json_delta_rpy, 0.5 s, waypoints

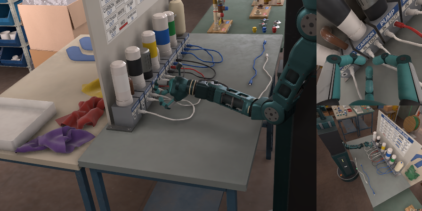R -99 -579 72, -20 -87 -46, -27 50 -83, 19, tips 0 -18 136, 15 9 136, -15 9 136. Base. Camera 1211 -18 850, -79 -35 -50, -33 94 -12

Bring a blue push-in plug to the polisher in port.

{"arm": {"position": {"x": 41.7, "y": 2.9, "z": 20.8}, "rotation": {"roll": -2.6, "pitch": -36.9, "yaw": -8.4}, "grip": 0.14, "thumb": {"thumb_x": 0.0, "thumb_y": -0.9, "thumb_z": -0.1}, "index": {"index_x": 1.2, "index_y": 0.8, "index_z": 0.9}, "middle": {"middle_x": -1.6, "middle_y": 0.5, "middle_z": 0.1}}, "base": {"forward": 0.7, "left": 0.0, "turn_left": -0.1}}
